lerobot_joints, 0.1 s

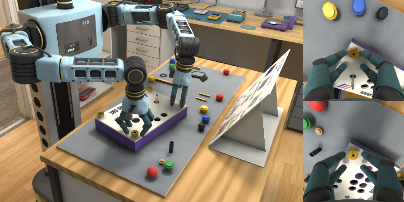R joints 95 29 -96 75 -80 86 17, 552 -135 86, -4 7 -100, -89 -46 0, 35, tips 18 -25 131, 19 26 131, -19 25 131, -19 -26 131. L joints 99 22 -103 68 -74 86 -17, 554 109 87, -8 -4 -100, 47 -88 0, 35, tips 19 25 131, 19 -25 131, -19 -25 131, -19 25 131. Torso joints 658. Base. Camera 1082 -743 679, -52 68 -52, 78 63 3
{"right_j1.pos": 95.1, "right_j2.pos": 29.3, "right_j3.pos": -95.9, "right_j4.pos": 74.6, "right_j5.pos": -80.4, "right_j6.pos": 86.4, "right_j7.pos": 17.3, "right_grip.pos": 31, "right_thumb_x.pos": 18.3, "right_thumb_y.pos": -25.4, "right_thumb_z.pos": 130.8, "right_index_x.pos": 18.6, "right_index_y.pos": 25.8, "right_index_z.pos": 131.0, "right_middle_x.pos": -18.6, "right_middle_y.pos": 25.1, "right_middle_z.pos": 130.6, "right_ring_x.pos": -18.6, "right_ring_y.pos": -25.7, "right_ring_z.pos": 131.1, "left_j1.pos": 99.1, "left_j2.pos": 21.8, "left_j3.pos": -102.9, "left_j4.pos": 68.2, "left_j5.pos": -74.0, "left_j6.pos": 85.8, "left_j7.pos": -17.5, "left_grip.pos": 31, "left_thumb_x.pos": 19.1, "left_thumb_y.pos": 25.4, "left_thumb_z.pos": 131.0, "left_index_x.pos": 18.6, "left_index_y.pos": -25.5, "left_index_z.pos": 131.0, "left_middle_x.pos": -18.6, "left_middle_y.pos": -25.3, "left_middle_z.pos": 131.3, "left_ring_x.pos": -18.6, "left_ring_y.pos": 25.2, "left_ring_z.pos": 131.1, "t1.pos": 657.8, "forward.pos": 0.0, "left.pos": 0.0, "turn_left.pos": 0.0}

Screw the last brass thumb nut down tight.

{"right_j1.pos": 94.5, "right_j2.pos": 29.3, "right_j3.pos": -94.9, "right_j4.pos": 74.5, "right_j5.pos": -81.1, "right_j6.pos": 89.8, "right_j7.pos": -17.3, "right_grip.pos": 31, "right_thumb_x.pos": 18.3, "right_thumb_y.pos": -25.4, "right_thumb_z.pos": 130.9, "right_index_x.pos": 18.6, "right_index_y.pos": 25.9, "right_index_z.pos": 130.9, "right_middle_x.pos": -18.6, "right_middle_y.pos": 25.3, "right_middle_z.pos": 130.6, "right_ring_x.pos": -18.6, "right_ring_y.pos": -25.2, "right_ring_z.pos": 131.4, "left_j1.pos": 100.9, "left_j2.pos": 21.5, "left_j3.pos": -105.6, "left_j4.pos": 68.4, "left_j5.pos": -71.6, "left_j6.pos": 81.6, "left_j7.pos": 16.8, "left_grip.pos": 31, "left_thumb_x.pos": 19.1, "left_thumb_y.pos": 25.3, "left_thumb_z.pos": 131.0, "left_index_x.pos": 18.6, "left_index_y.pos": -25.4, "left_index_z.pos": 130.9, "left_middle_x.pos": -18.6, "left_middle_y.pos": -25.1, "left_middle_z.pos": 130.5, "left_ring_x.pos": -18.6, "left_ring_y.pos": 25.3, "left_ring_z.pos": 130.5, "t1.pos": 657.4, "forward.pos": 0.0, "left.pos": 0.1, "turn_left.pos": 0.0}
